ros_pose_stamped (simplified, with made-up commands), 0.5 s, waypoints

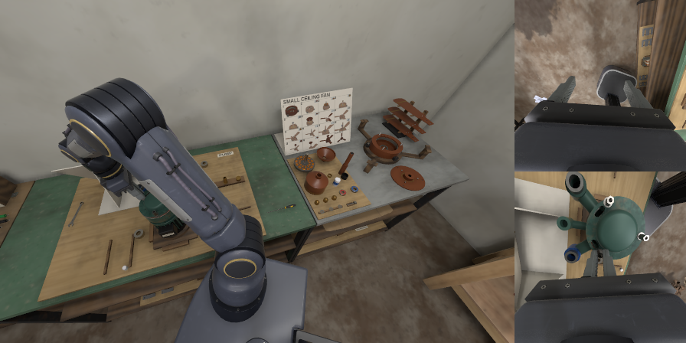R 458 -309 238, -17 -1 -99, -70 71 11, 9. L 436 400 324, 0 -1 -100, 26 -96 1, 92. Base. Head -76 52. Camera -9 -73 792, 14 -60 -78, -97 -24 0
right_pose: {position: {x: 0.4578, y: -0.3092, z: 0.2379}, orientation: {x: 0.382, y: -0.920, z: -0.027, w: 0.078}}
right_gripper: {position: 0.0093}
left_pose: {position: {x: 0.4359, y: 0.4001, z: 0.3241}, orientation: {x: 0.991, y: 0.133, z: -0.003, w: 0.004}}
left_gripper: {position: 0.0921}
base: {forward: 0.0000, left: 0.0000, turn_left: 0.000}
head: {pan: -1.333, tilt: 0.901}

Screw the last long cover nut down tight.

right_pose: {position: {x: 0.4574, y: -0.3084, z: 0.2372}, orientation: {x: 0.188, y: -0.978, z: -0.015, w: 0.088}}
right_gripper: {position: 0.0001}
left_pose: {position: {x: 0.4360, y: 0.4001, z: 0.3241}, orientation: {x: 0.991, y: 0.133, z: -0.003, w: 0.004}}
base: {forward: 0.0001, left: 0.0001, turn_left: 0.000}
